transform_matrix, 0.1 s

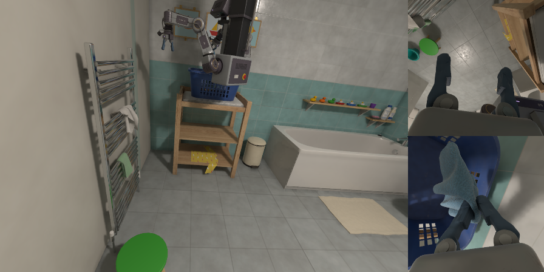R 433 -213 1370, 57 -4 -82, 82 -5 57, 2. L 353 369 1323, 0 0 -100, 0 -100 0, 72. Base. Camera -852 1228 1303, 59 -69 -41, -72 -69 12
right matrix: 0.061 0.822 0.567 0.433 0.998 -0.050 -0.035 -0.213 -0.001 0.568 -0.823 1.370; gripper: 0.002
left matrix: 1.000 0.000 0.000 0.353 0.000 -1.000 0.000 0.369 0.000 0.000 -1.000 1.323; gripper: 0.072
base: 0.000 0.000 0.000

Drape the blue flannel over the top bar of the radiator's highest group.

right matrix: 0.057 0.819 0.571 0.433 0.998 -0.044 -0.036 -0.211 -0.004 0.572 -0.820 1.373; gripper: 0.000
